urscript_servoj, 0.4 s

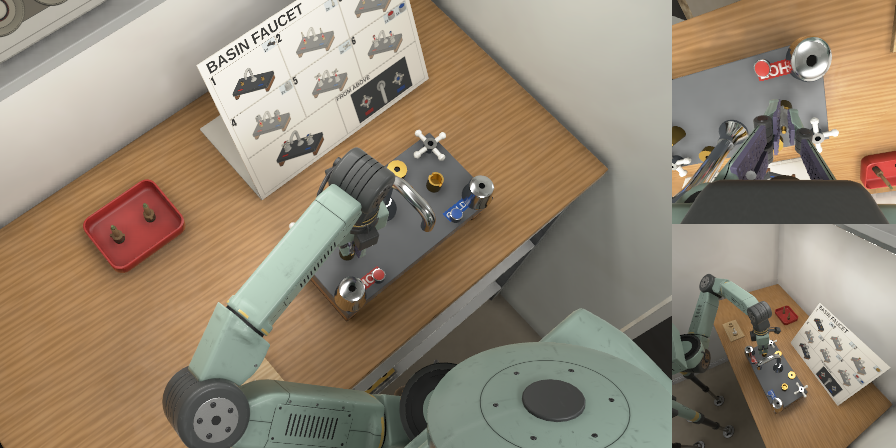R joints -57 114 59 126 52 98 -64, 524 -86 126, 0 0 -100, 24 97 0, 9. Torso joints 579. Base. Camera 222 269 1328, 27 -28 -92, -64 -77 5
servoj([-0.9999, 1.9831, 1.0283, 2.2008, 0.9141, 1.7134, -1.1243])
rq_move(236)
set_torso([0.579])
set_base([0.000, 0.000, 0.0000])

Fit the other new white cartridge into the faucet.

servoj([-0.9998, 1.9825, 1.0299, 2.2026, 0.9155, 1.7118, -1.1250])
rq_move(204)
set_base([0.000, 0.000, 0.0001])
